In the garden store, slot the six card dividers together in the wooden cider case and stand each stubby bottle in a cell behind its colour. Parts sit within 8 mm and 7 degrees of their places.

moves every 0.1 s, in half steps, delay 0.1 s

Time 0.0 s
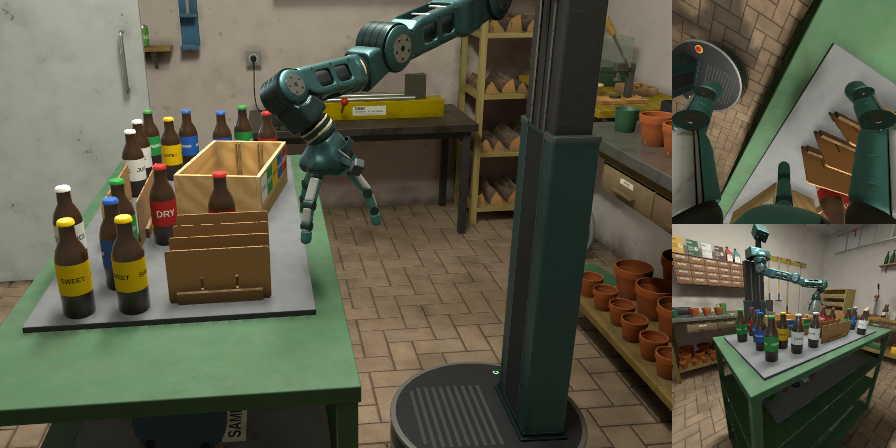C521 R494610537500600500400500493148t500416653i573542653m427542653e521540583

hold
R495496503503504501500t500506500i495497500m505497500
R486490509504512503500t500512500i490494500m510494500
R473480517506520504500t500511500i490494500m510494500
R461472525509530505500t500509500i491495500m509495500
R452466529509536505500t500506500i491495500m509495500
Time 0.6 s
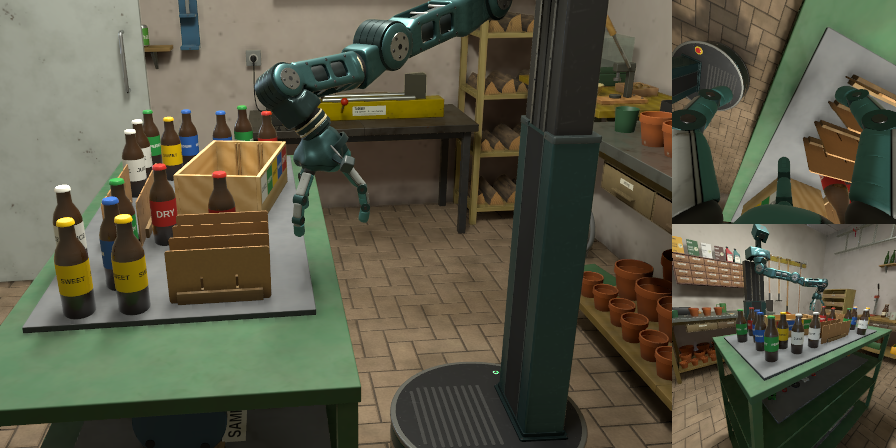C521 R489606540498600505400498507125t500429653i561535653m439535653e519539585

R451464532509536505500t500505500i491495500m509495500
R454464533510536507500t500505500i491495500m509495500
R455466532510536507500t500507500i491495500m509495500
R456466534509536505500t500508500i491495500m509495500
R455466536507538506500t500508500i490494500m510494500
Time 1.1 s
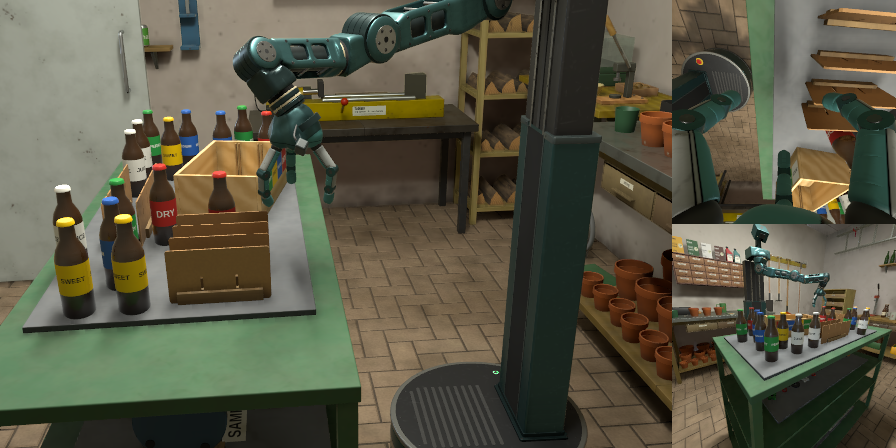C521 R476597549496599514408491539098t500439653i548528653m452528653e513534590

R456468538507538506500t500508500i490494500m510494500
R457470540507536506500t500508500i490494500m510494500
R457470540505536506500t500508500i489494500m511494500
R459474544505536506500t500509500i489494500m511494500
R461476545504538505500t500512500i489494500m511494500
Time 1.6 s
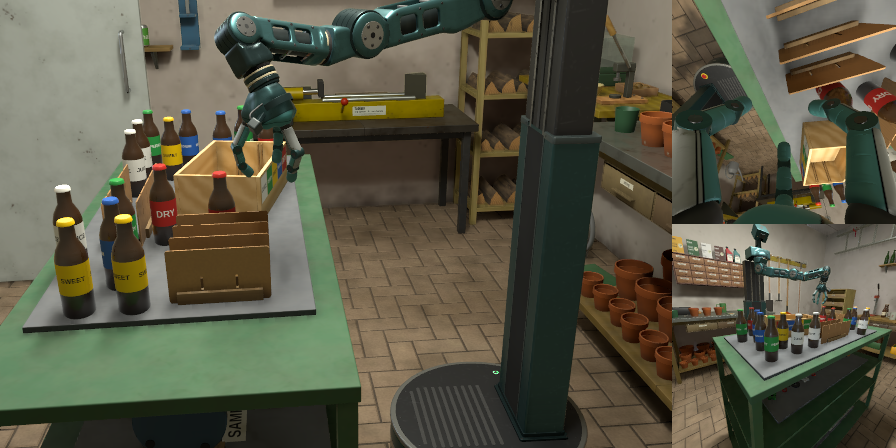C521 R465589560497598521428484567066t500452653i532519653m468519653e508535596

R461476545504538505500t500512500i489493500m511493500
R462480546504536505500t500513499i489493499m511493499
R463480548504536505500t500513499i494497499m506497499
R467484548503538505500t500513500i495497500m505497500
R468486550502538504500t500512500i496498500m504498500
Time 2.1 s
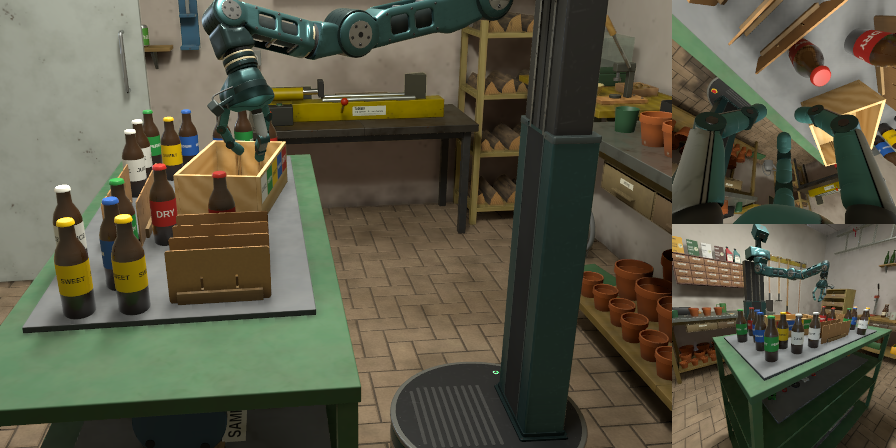C521 R455584572501597524455479587033t500472652i520511652m480511652e504536604

R469490552502536504500t500502499i495497498m505497498
R469488552502536504500t500511495i482490491m518490491
R471492551502538504500t500502500i499500500m501500500
R472494553502538504500t500508498i493496497m507496497
R474498552500538504500t500496502i508505504m492505504
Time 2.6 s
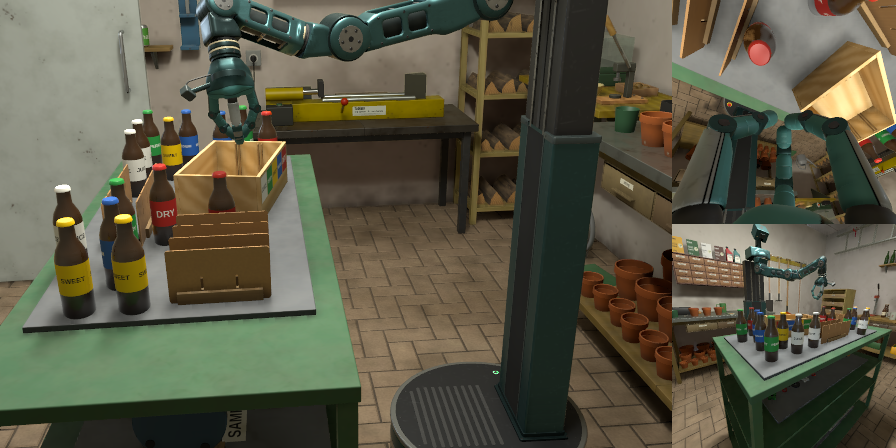C521 R447581586507597524488477597012t500482651i511506650m489506650e500538613

R474498554500536504500t500499502
R475500556499536503500
R475500556499538503500
R477502555500538504500
R477502555500538504500
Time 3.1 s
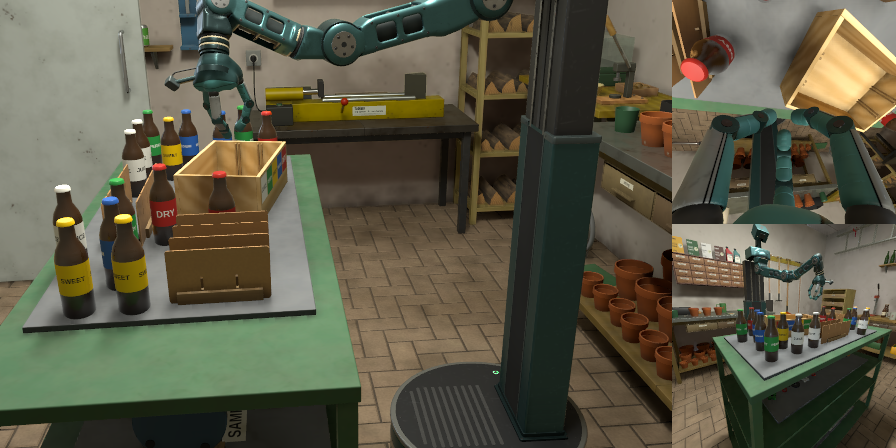C521 R441581600511597520523478595021t500481653i516509652m484509652e498542622

R479504554498538505500
R479506554498538505500
R480506556498536505500
R479506558496536506500
R480506556496538506500
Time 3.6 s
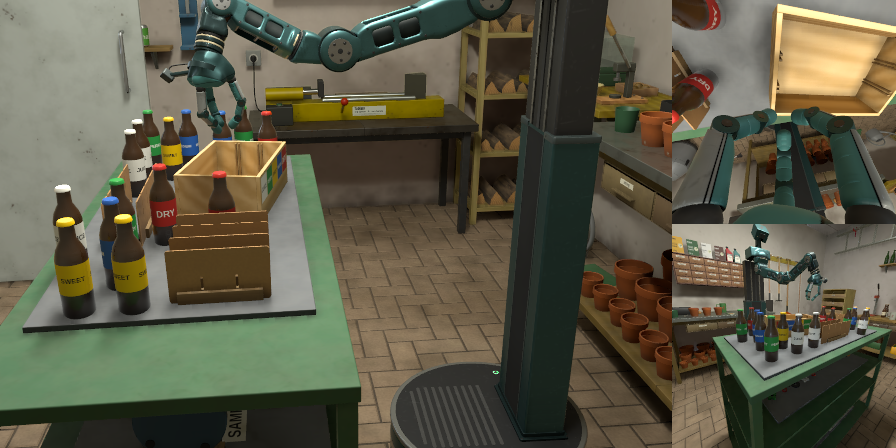C521 R435583615513598513554482582021t500481653i516509652m484509652e498547631

R480506556496538506500
R480506556496536506500
R482506555497536508500
R482504555498538510500
R482504555496536511500
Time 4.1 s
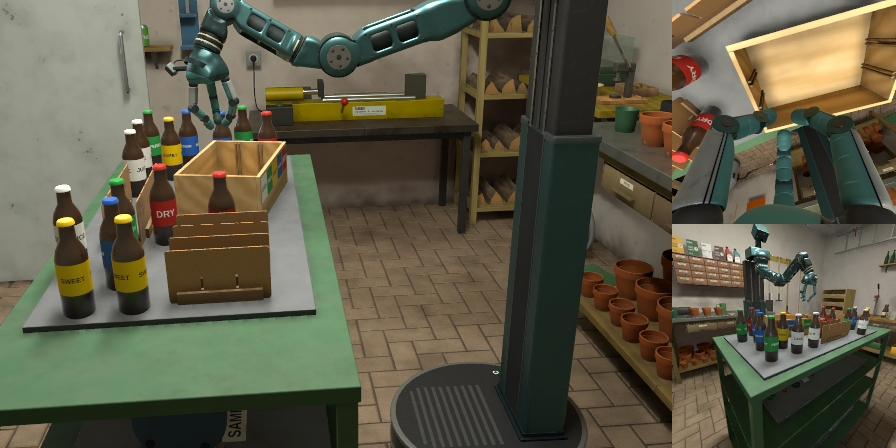C521 R430584629510599506580489559021t500481653i516509652m484509652e499551639

R480504556496536511500
R480500556496536511500
R483500548496530511500
R484498536498524510500
R490498522498514505500
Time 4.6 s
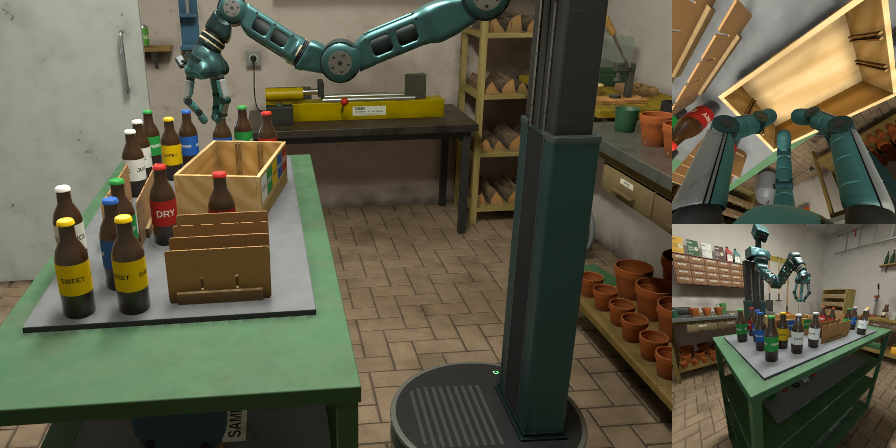C521 R424584642501600500594499533021t500481653i516509652m484509652e500555646

R497498508499506503500
hold
hold
hold
R500502500e502496499
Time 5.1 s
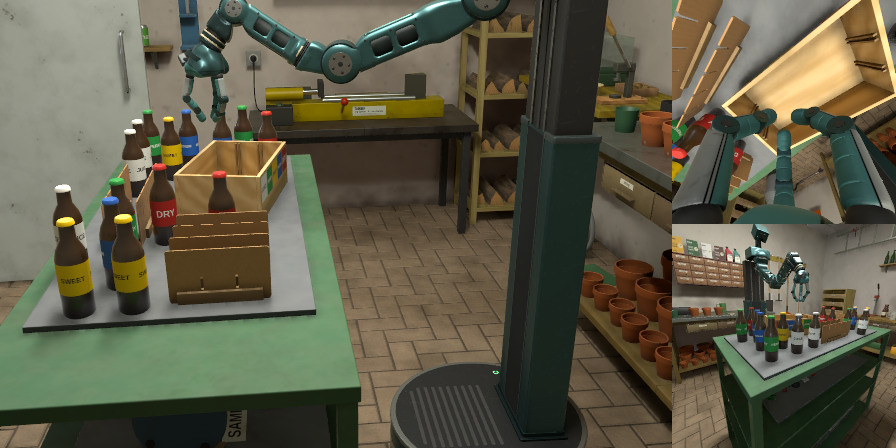C521 R424584643500600500595500531021t500481653i516509652m484509652e500555646

Re504492498
R500502500e506488499
Re508486498
Re508482498
Re508480498
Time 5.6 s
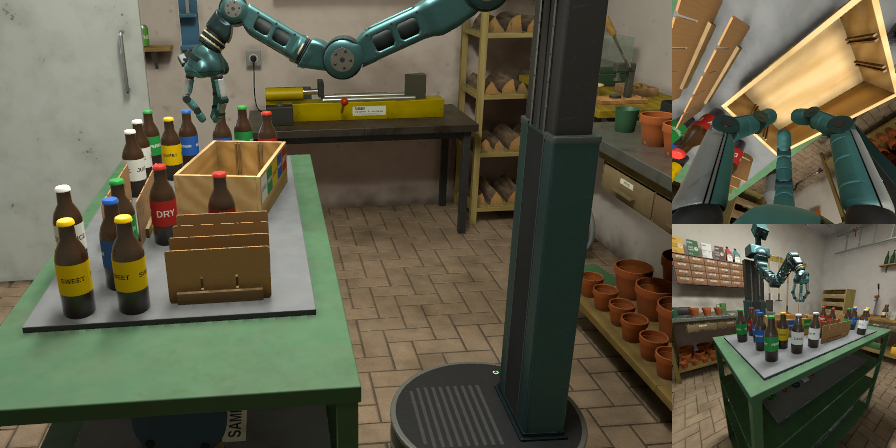C521 R424584643500600500595500531021t500481653i516509652m484509652e502551646

R500500500e506482499
Re504486498
hold
hold
hold
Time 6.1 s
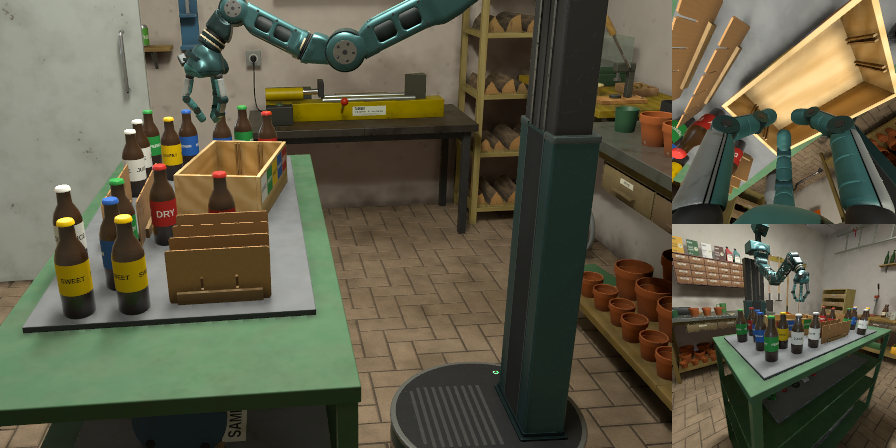C521 R424584643500600500595500531021t500481653i516509652m484509652e503549646

hold
hold
B500500504
B500500511
B500500520
R501500497 B500500529
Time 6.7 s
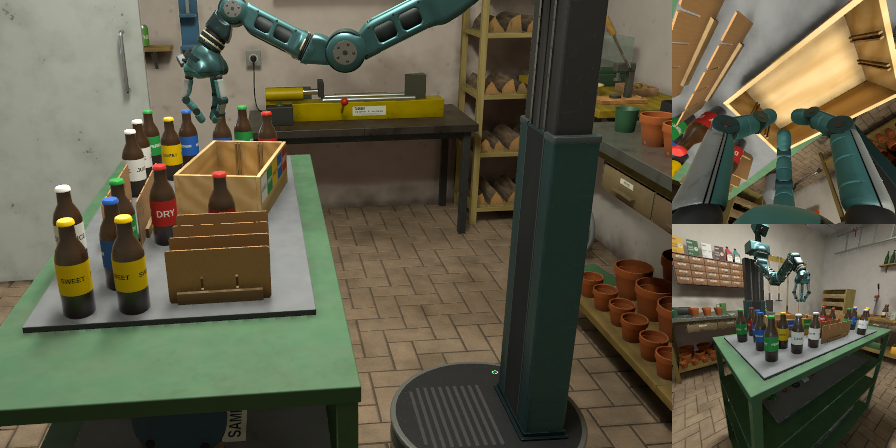C521 R424584638500600499594500533021t500481653i516509652m484509652e503549644

B500500538
R500500496 B500500546
B500500552
R501498497 B500500559
B500500565
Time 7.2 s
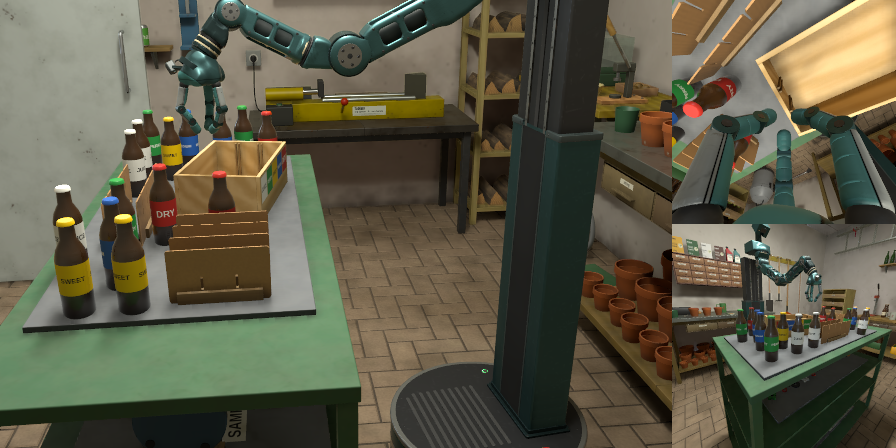C521 R428584608500600500587500549021t500481653i516509652m484509652e504549627

B500500570
B500500574
B500500578
R502500499 B500500582
R502500499500498500500 B500500584
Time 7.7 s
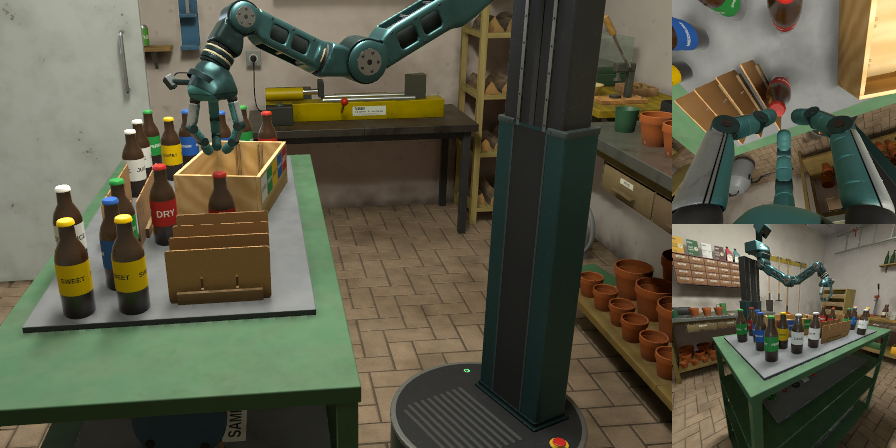C521 R444584562500600500570500571021t500481653i516509652m484509652e513549602

B500500585
B500500585
B500500584
B500500582
B500500580
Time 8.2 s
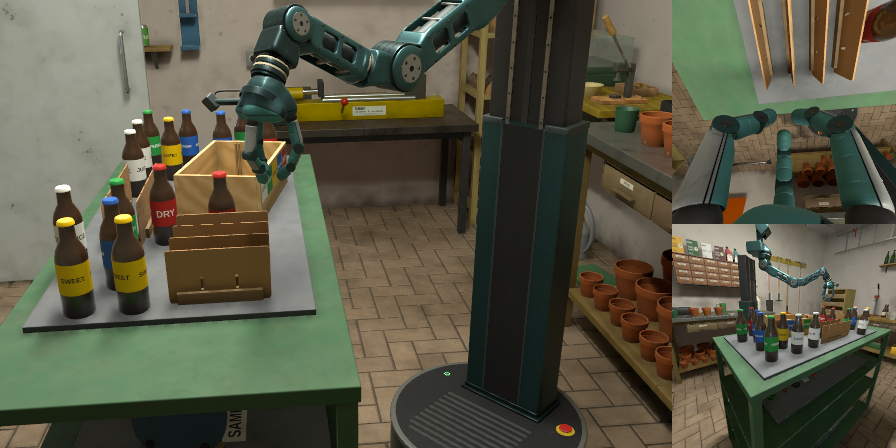C521 R477584519500600500544500590021t500481653i516509652m484509652e530549578

B500500576
B500500572
B500500568
B500500562
R498500501 B500500554
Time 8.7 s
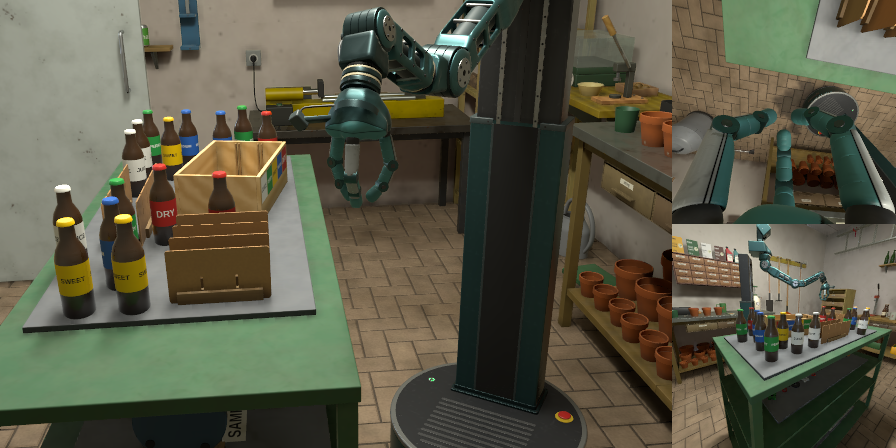C521 R514584492500600500520500598021t500481653i516509652m484509652e550549563

B500500547
B500500539
R498500501500502500500 B500500532
B500500523
R498500501 B500500514
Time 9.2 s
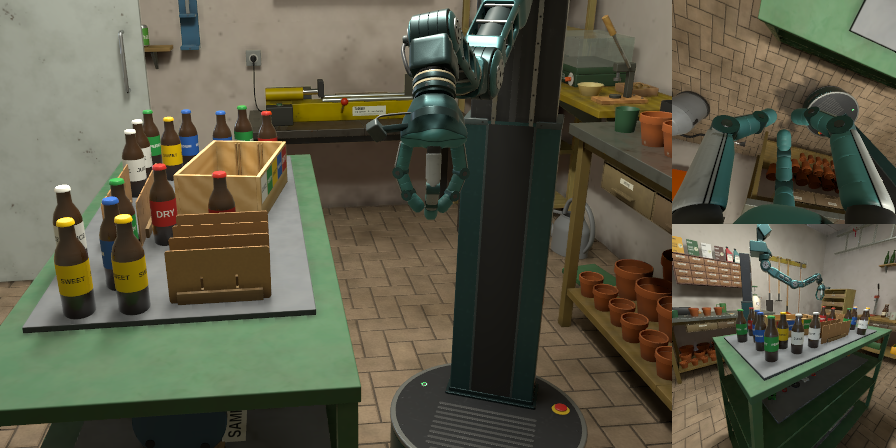C521 R535584482500600500507500600021t500481653i516509652m484509652e561549557

R496500502
B506500499
B517500494
B529500489
B540499484
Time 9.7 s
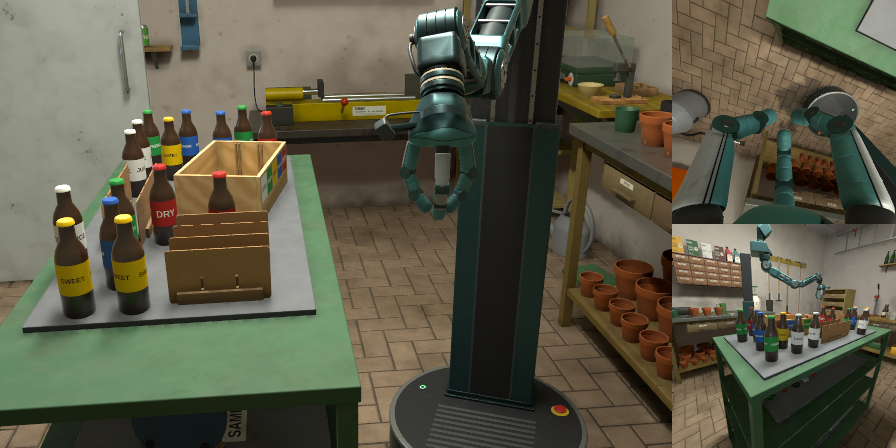C521 R532583478500600499507501600021t500481653i516509652m484509652e559549551

B549499481
B558499479
R497500499 B563499478
B566498475
B567498475
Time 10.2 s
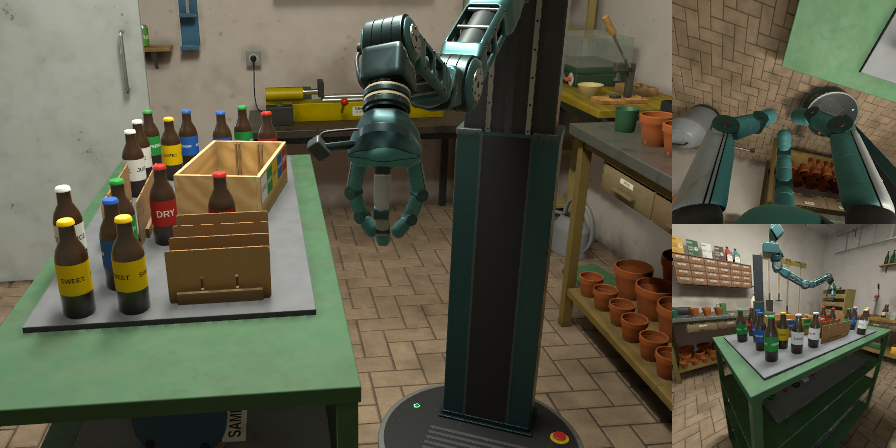C521 R508584454500600500516500599021t500481653i516509652m484509652e541549526

B566498476
B563499478
B558499480
B550499482
B540499484
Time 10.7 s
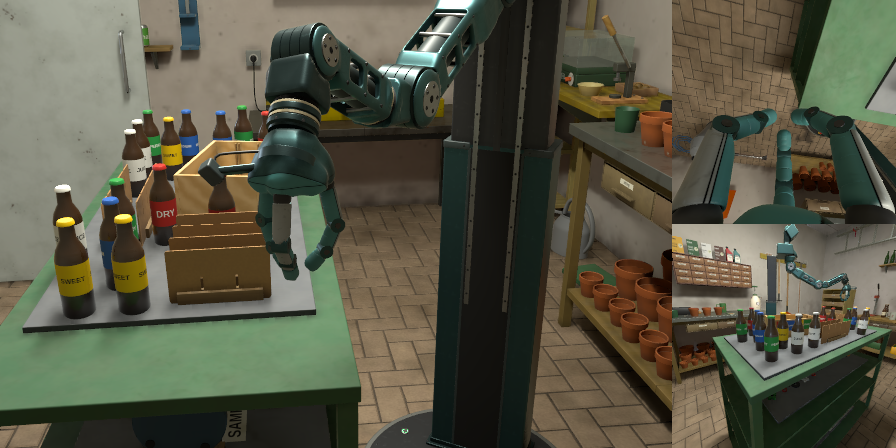C521 R482585431500600500524500597021t500481653i516509652m484509652e521549501

B529500490
B518500495
B507500497
B501500493
R504496505 B499500487
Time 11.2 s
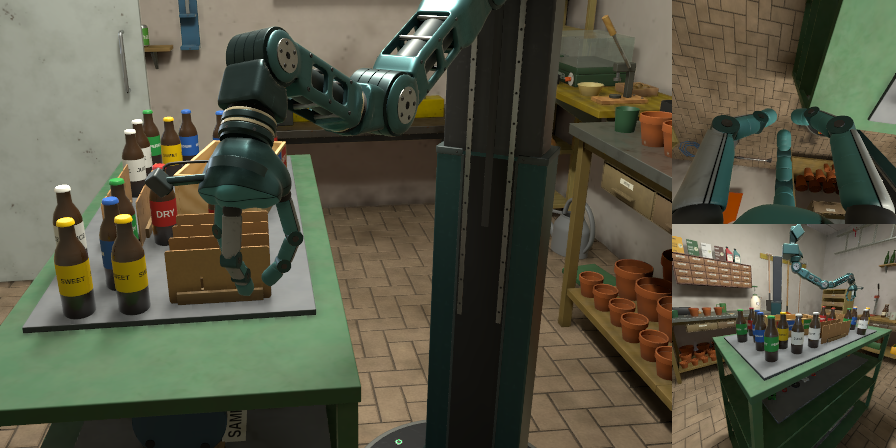C521 R474584426500600500526500597021t500481653i516509652m484509652e515549494

B500500478
R496502500 B500500470
B501500461
B501500455
B502500448
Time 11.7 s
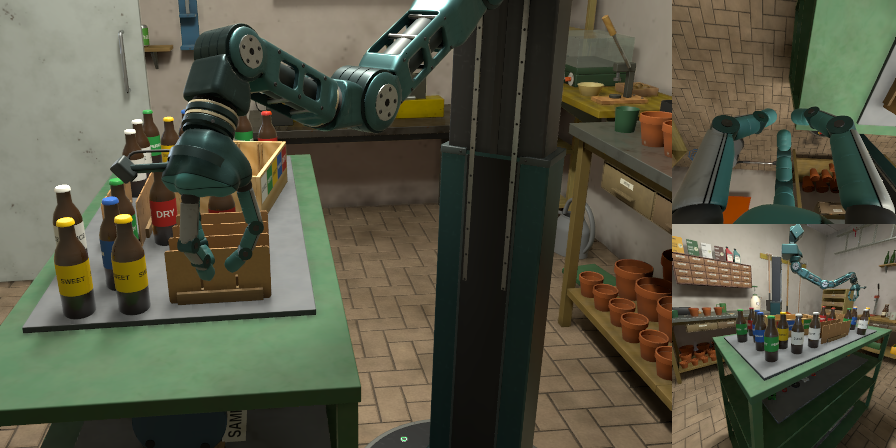C521 R457584438500600500537500593021t500481653i516509652m484509652e505549501

B501500442
R499498503 B501500435
B501500431
B502500427
B502500422
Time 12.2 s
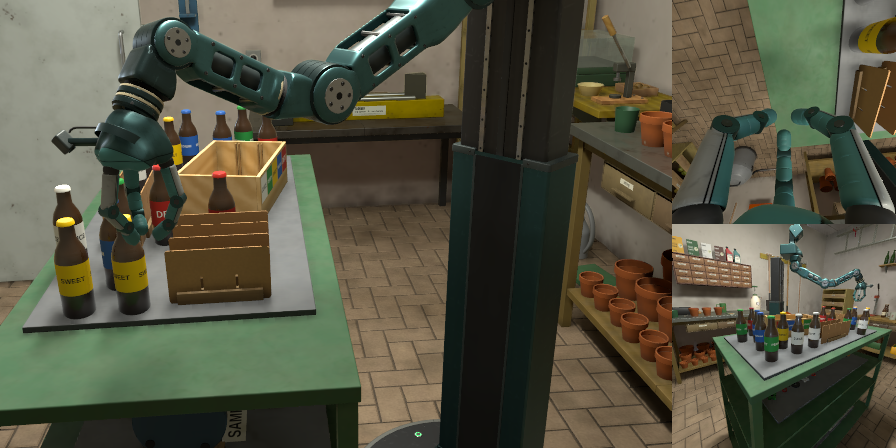C521 R428584468500600500558500581021t500481653i516509652m484509652e489549518

B502500419
R501500502 B502500417
B502500415
B502500414
B502500414
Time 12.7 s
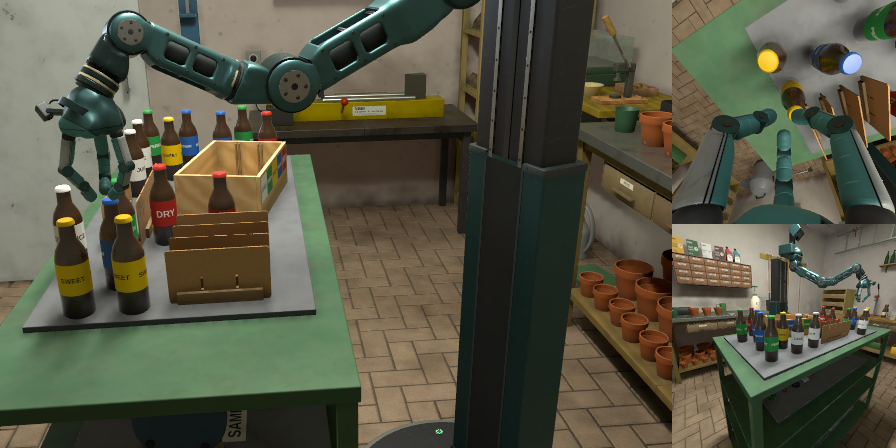C521 R402584515500600500580500560021t500481653i516509652m484509652e475549543

B502500416
R500500500 B502500417
B501500419
B501500422
B502500427
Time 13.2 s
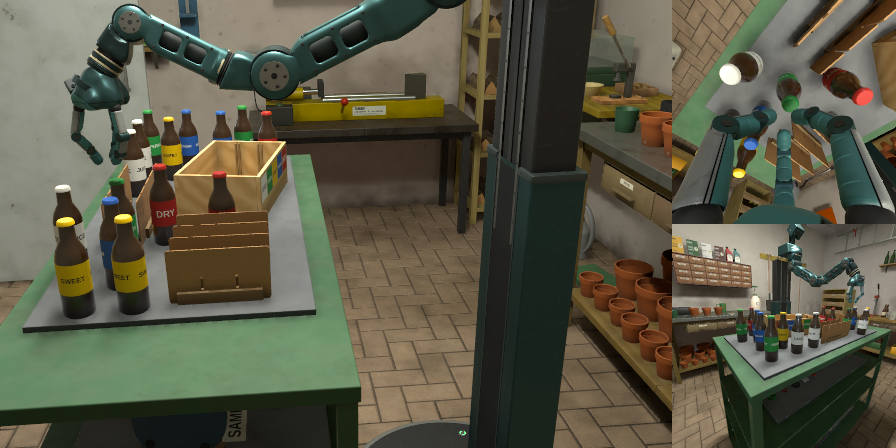C521 R391584566500600500594500534021t500481653i516509652m484509652e470549571

B502500432
R499500498 B501500438
B501500444
B501500450
R501498497 B501500457
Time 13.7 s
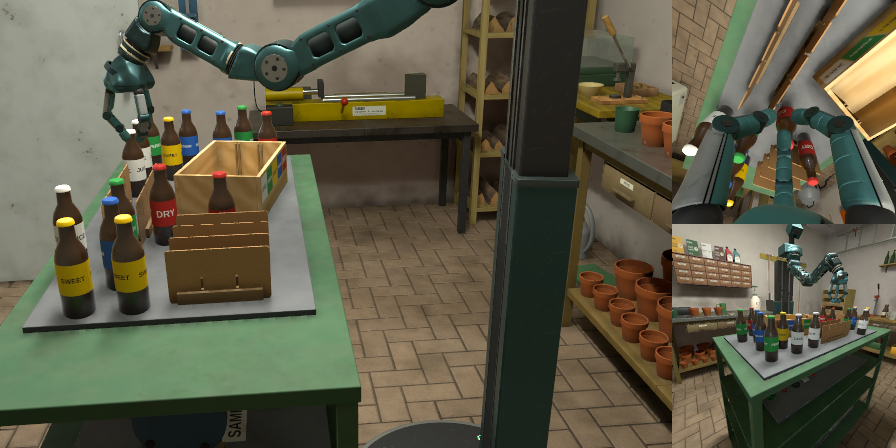C521 R393584605500600500599500512021t500481653i516509652m484509652e471549593

B501500464
B501500473
R499502498 B501500481
B500500489
R500500496
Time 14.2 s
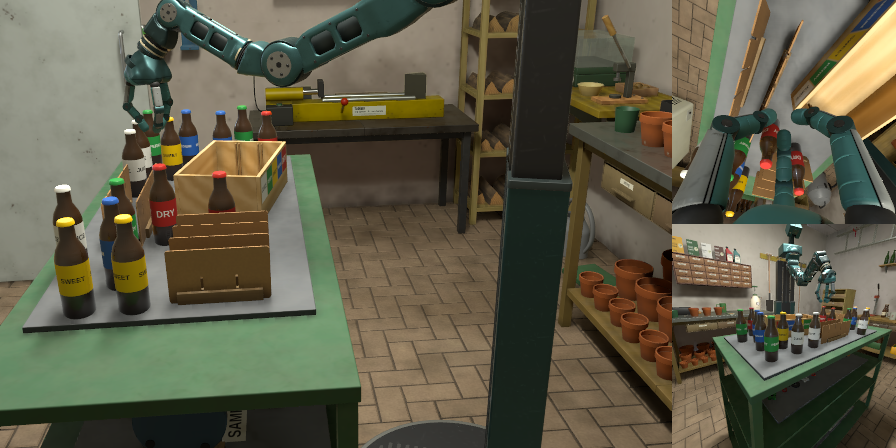C521 R397584621500600500600500502021t500481653i516509652m484509652e473549601

hold
hold
hold
hold
R496512497500498500500
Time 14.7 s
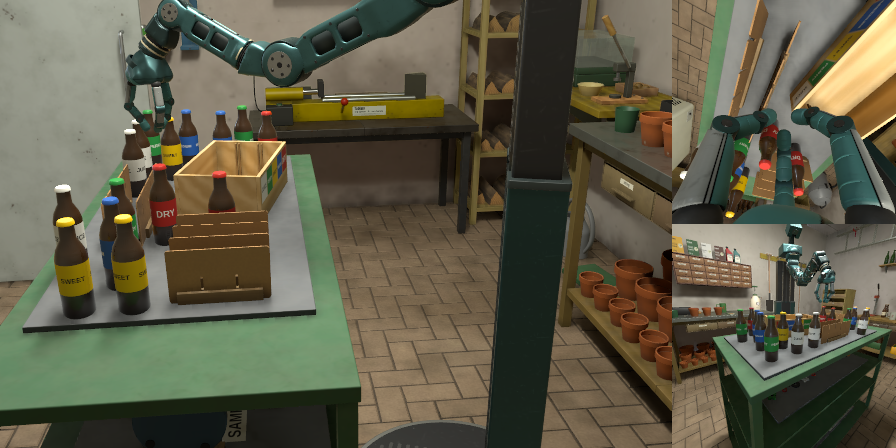C521 R397584620500600500600500502021t500481653i516509652m484509652e473549601

R494526492
R492550482500494500500
R486572475500492500500
R483582473500490500500
R482578475500492500500
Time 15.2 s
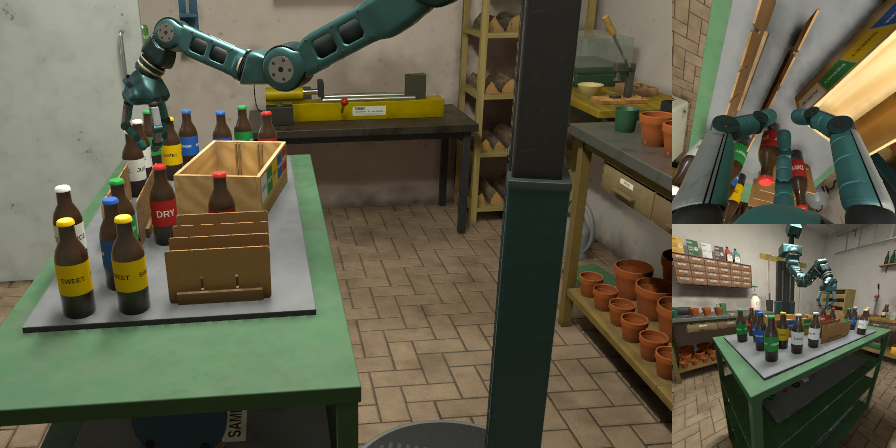C521 R394599616501600500600500508021t500481653i516509652m484509652e474551598

R486558480501494502500
R491536486501496502500
R497518495
hold
hold
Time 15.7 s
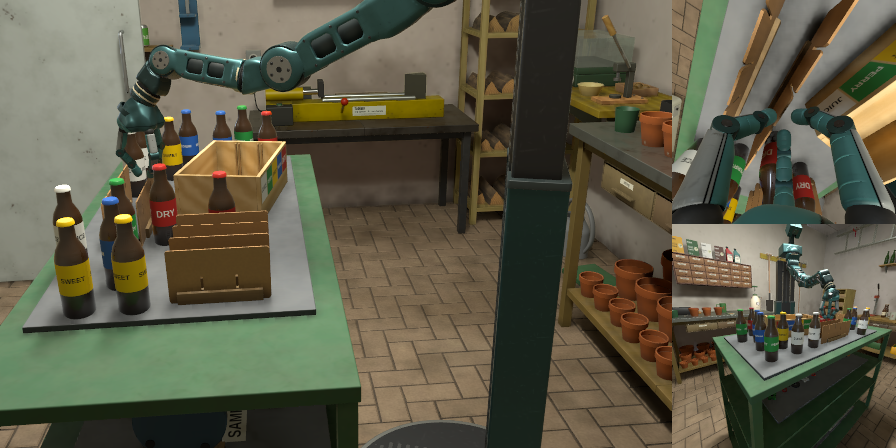C521 R392608612500600500599500511021t500481653i516509652m484509652e473550597

hold
hold
R500514500
R500528500
R502536499
R500534500t500503500i498499501m502499501
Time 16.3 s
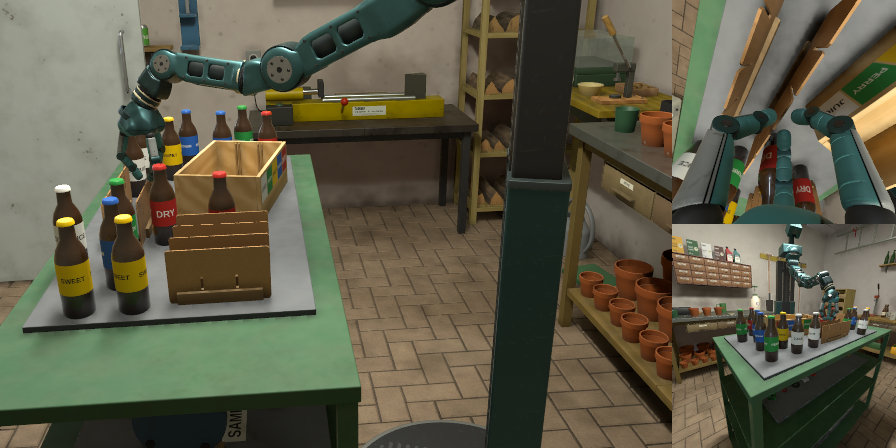C521 R392612613500600500599500511021t500481653i516509652m484509652e473550597

R500524500t500506500i497498501m503498501
Ri496498500m504498500
R500502500t500506500i495497500m505497500
Rt500506500i495497500m505497500
Rt500506500i495497500m505497500
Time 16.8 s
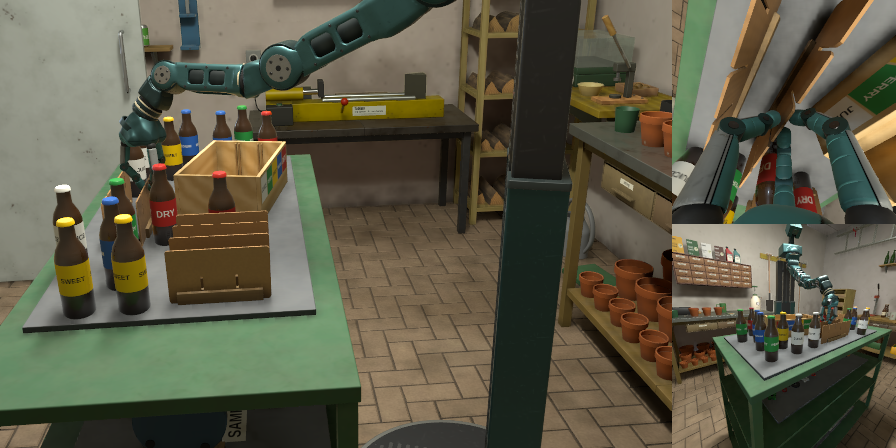C521 R392616613500600500599500511010t500488653i512507653m488507653e473550597

Rt500500499i499499499m506497499
Rm507496499
Rt500506498i494497497m505497497
R500498500t500513495i486492493m512493492
R500486500t500519491i480488488m519489486
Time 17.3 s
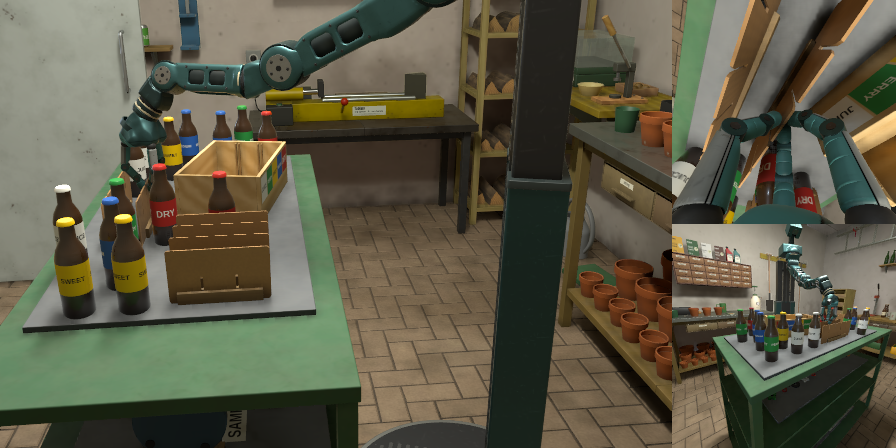C521 R392616613500600500599500511004t500489653i509505652m492505653e473550597

R500470500t500520489i479488486m522487484
R501452502t500520488m521488484
R501438502i481489486m520488485
R503420505
R504404514
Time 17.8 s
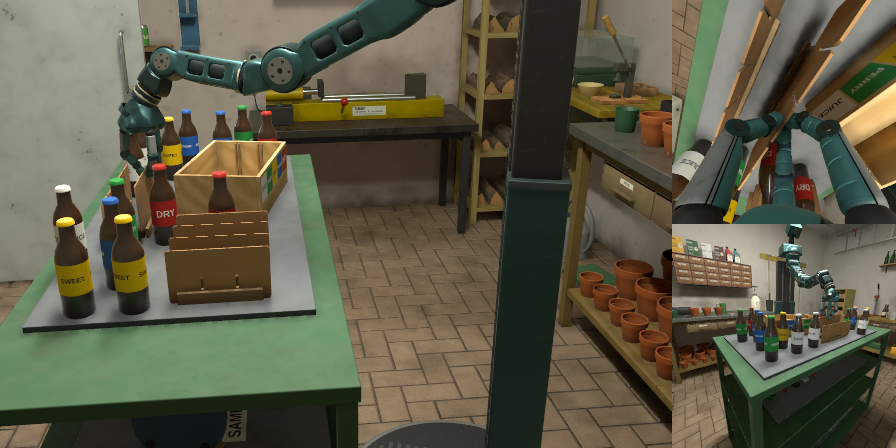C521 R392605613500600500599500511000t500490653i507504652m493504652e473551597

R511400528500504500500
R519410544500506500500m519488486
R532438564499510498500
R544464581499512498500
R556488586499512498500m518488486
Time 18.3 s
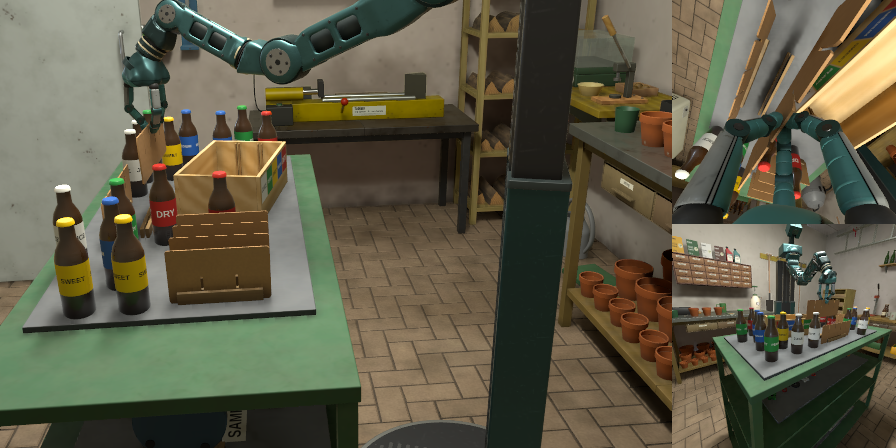C521 R397583624500600500600500506000t500490653i507504651m493504652e474548605

R566502584500512500500m518488486
R575508575500512500500t500520488m518488486
R582508567500512500500m518488486
R584508556499512498500m518488486
R581508546501510497500m518487486
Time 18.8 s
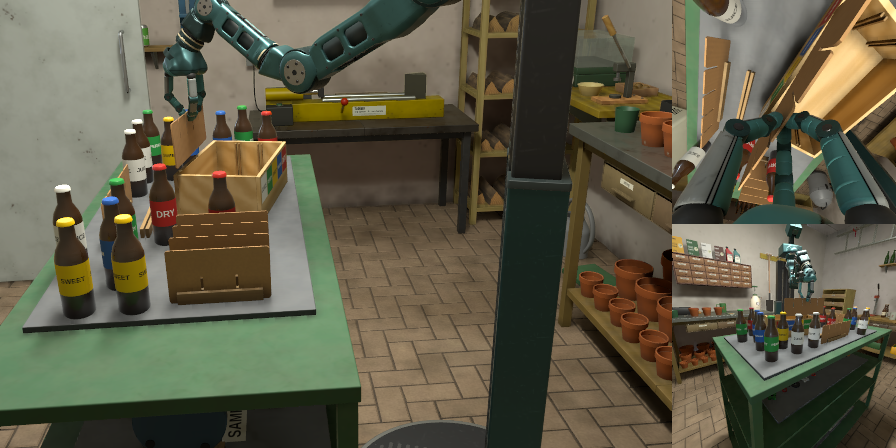C521 R416584645499600500600501495000t500490653i507504651m493504652e486558614

R561504531501508497500i482489487m518487487
R539502517i482489487m517487487
R517502508500502500500i482488487m517487487
R505502502t500521488i482488487m517487487
Ri482488487m517487487
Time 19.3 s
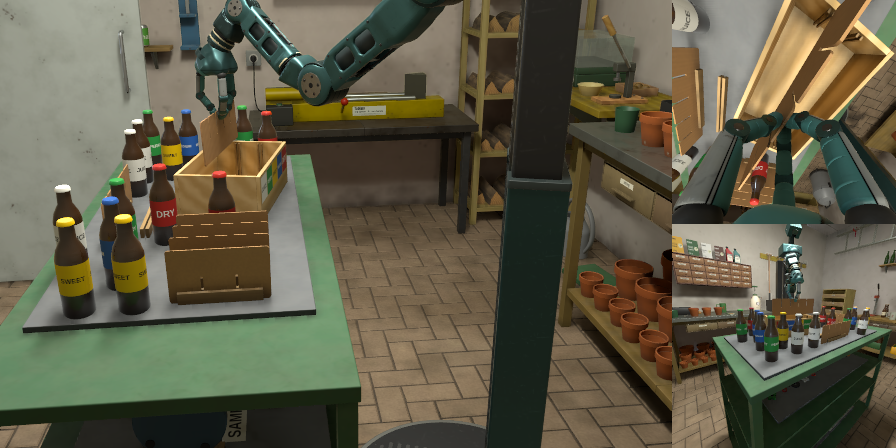C521 R428585651500600500599500490000t500490653i507504652m493504652e491562616

Ri482488487m517487487
Ri482488487m517487487
R501506497506502504500i482488487m517487487
R500512496511502506500i482488487m517487487
R500516496511500504500i482488487m516487487
R501514497505500502500i482488486m516486487
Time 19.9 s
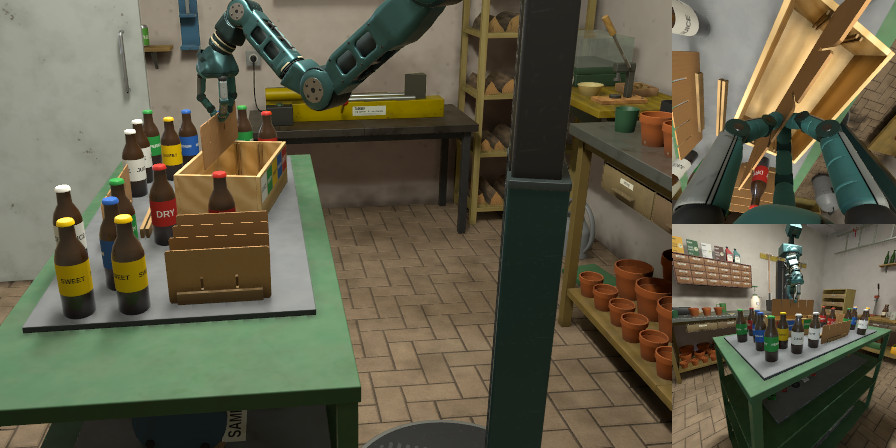C521 R428586650497600505599503489000t500490653i507504652m493504652e493565613

R500512496t499521487i482488486m516486487
R498510496t499521487i482488486m516486487
R499510498498500501500t499521487i482488486m516486487
R500512500496500500500i482488487m516486488
R501514502494500501500i482488487m516486488
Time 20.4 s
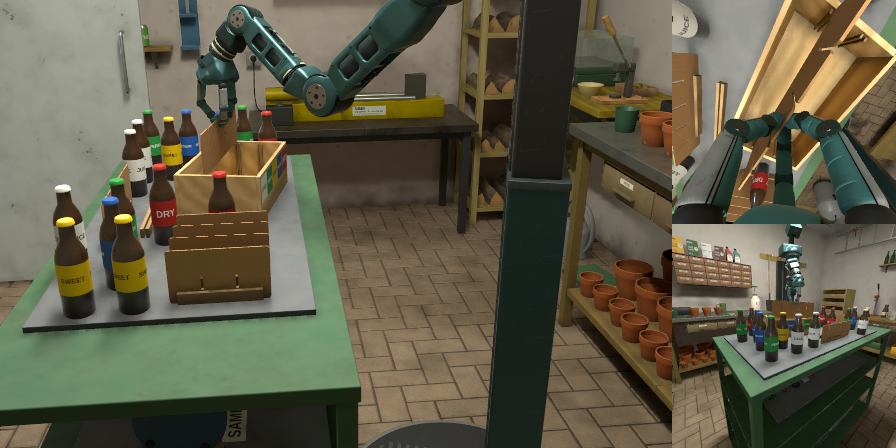C521 R428590650497600506599504489000t500490653i507504651m493504652e494567612

R500514504494500501500i482488487m516486488
R503520505t499521487i482488486m516486487
R500528504t499521487i482488486m516486487
R501542502t499521487i482488486m515486487
R500550500t499521487i482488487m515486488
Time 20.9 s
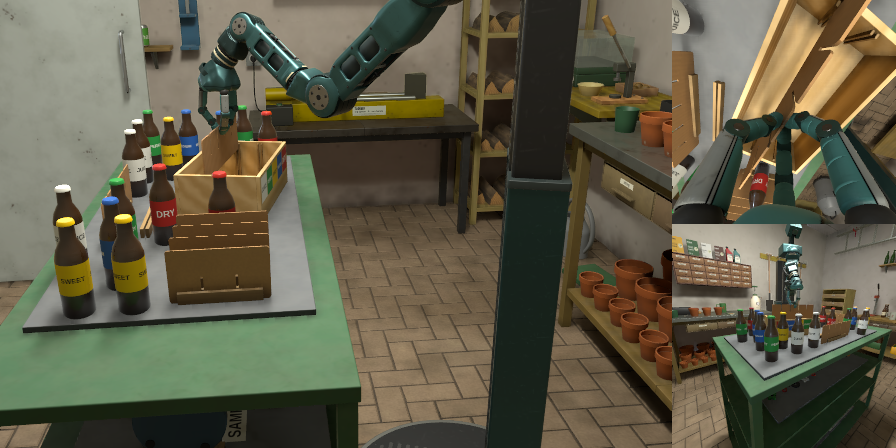C521 R428595651497600502599504489000t500490653i507504651m493504652e496568612

R502558499t499521487i482488487m515485488
R500558500t499521487i482488487m515485488
R500556500t499522487i482488487m515485488
R500546500t499522487i482488487m515485488
R500534500t499522487i483488487m515485488
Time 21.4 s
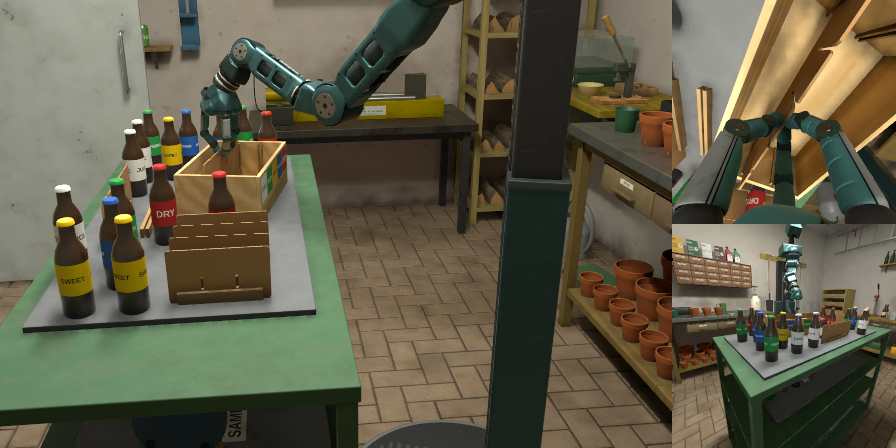C521 R428610651497600502599504489000t500490653i507504651m493504652e499572610

R500522500t499522487i483488487m515485488
R500510500t499522487i483488487m515485488
Rt499522487i483488487m515485488
Rt499522487i483488487m514485488
Rt499522487i483488487m514485488
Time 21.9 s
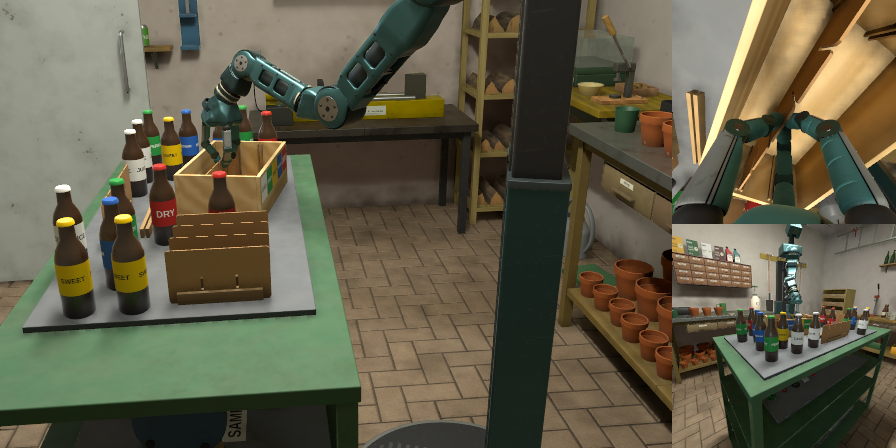C521 R428614651496600502599504489000t500490653i507504651m493504652e500573610

Rt499517491i487491491m512490492
Rt500506497i495497497m504496497
R500498500t500499500i501500500m499500500
Rt500499500
Rt500499500i501501500m499501500
Rt500499499i502501500m498501500
Rt500496499i505503500m494503500
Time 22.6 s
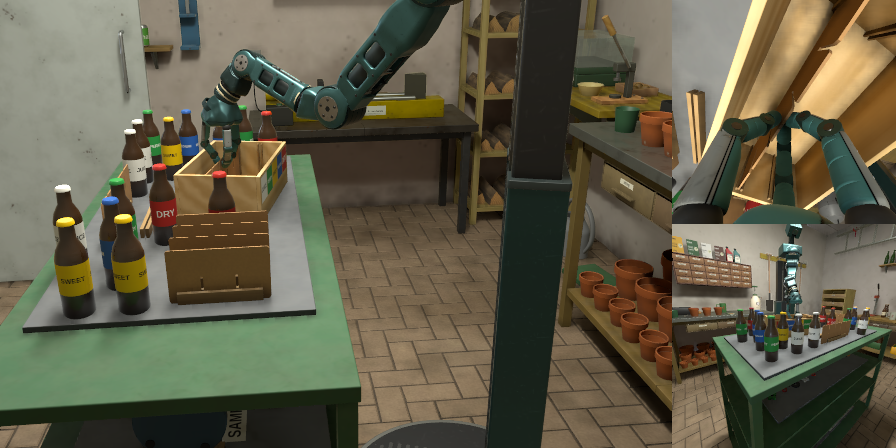C521 R428614651496600502599504489005t500487654i508505652m491505653e500573610

Rt500494498i508505500m492504499
Rt500496499i506503500m494503500
Ri503502501m497501500
R500498500
R500486500t500501500
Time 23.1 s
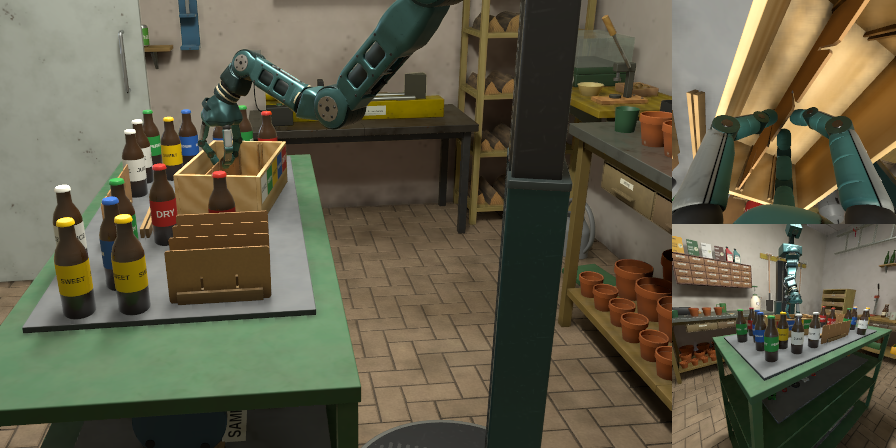C521 R428614651496600502599504489019t500482652i515509652m485509652e499573610

R499472498t500499500i501501500m498501500
R495452494
R484438485501498502500
R463444469504494505500
R442460452507492506500
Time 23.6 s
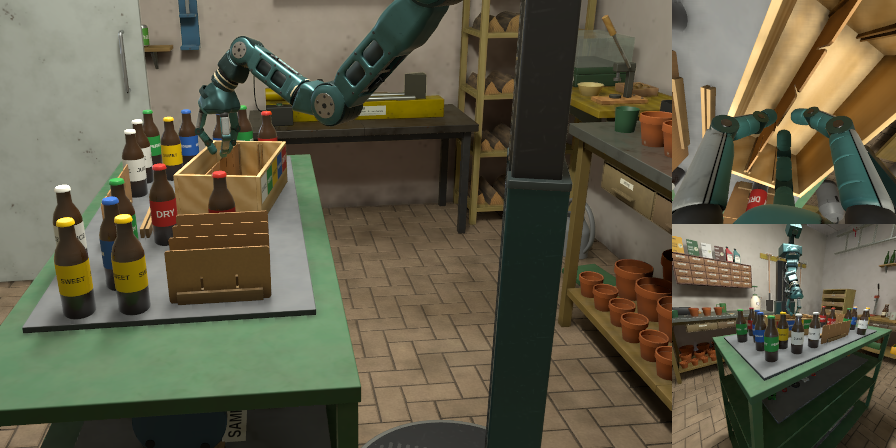C521 R426603649495600503599505490022t500481652i516509653m483510652e496570610

R426482437508490507500
R420498433509488509500
R421510431509490509500
R422516433509490509500
R422518433507490510500
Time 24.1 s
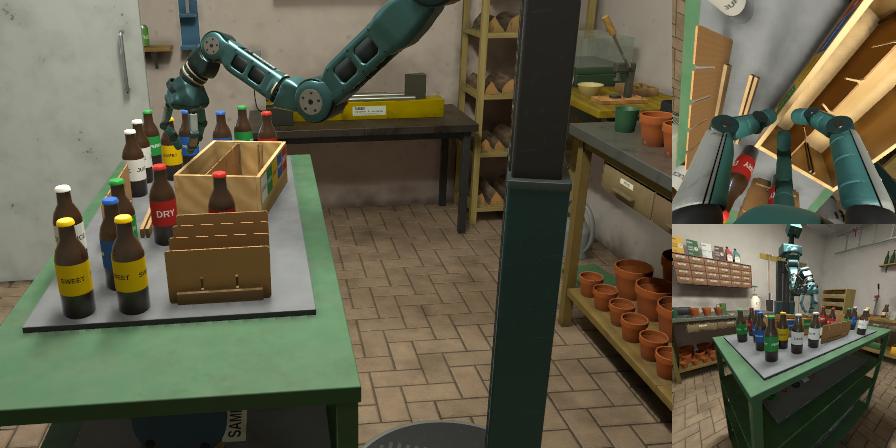C521 R406601632488599510599512499022t500481652i516509653m483510652e487567601

R421518435508492512500
R423518434508494512500
R423518434510494511500
R426516437507492510500
R434516443506494508500
